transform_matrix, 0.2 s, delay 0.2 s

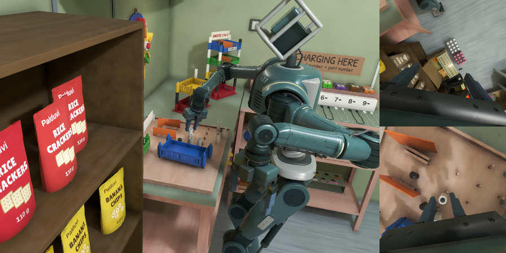R 430 -144 888, 20 -21 -96, -75 -66 -2, 34. L 121 559 1044, 1 0 -100, -80 61 -1, 110. Base. Camera 156 1295 1580, 17 -89 -42, -97 -22 7
right matrix: 0.630 -0.749 0.205 0.430 -0.720 -0.662 -0.209 -0.144 0.292 -0.016 -0.956 0.888; gripper: 0.034
left matrix: -0.607 -0.795 0.008 0.121 -0.795 0.607 -0.003 0.559 -0.002 -0.008 -1.000 1.044; gripper: 0.110
base: 0.000 0.000 0.000

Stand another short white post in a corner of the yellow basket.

right matrix: 0.630 -0.749 0.206 0.430 -0.719 -0.662 -0.209 -0.144 0.293 -0.016 -0.956 0.868
